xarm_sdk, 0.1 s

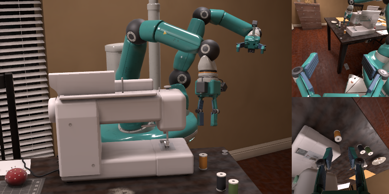R 537 -335 152, 13 -25 -96, 99 2 13, 38. L 372 315 302, 33 -91 -24, -93 -36 7, 96. Camera 1196 -1438 542, -62 75 -23, 77 63 -3
right.set_servo_cartesian([537.0, -334.8, 151.5, 172.0, 14.4, 89.0])
right.set_gripper_position(334)
left.set_servo_cartesian([372.1, 315.2, 302.1, 164.6, -75.7, -54.0])
left.set_gripper_position(850)

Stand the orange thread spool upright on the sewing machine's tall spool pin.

right.set_servo_cartesian([540.0, -349.9, 121.2, 178.8, 18.7, 94.4])
left.set_servo_cartesian([372.1, 315.2, 302.2, 164.6, -75.7, -54.1])
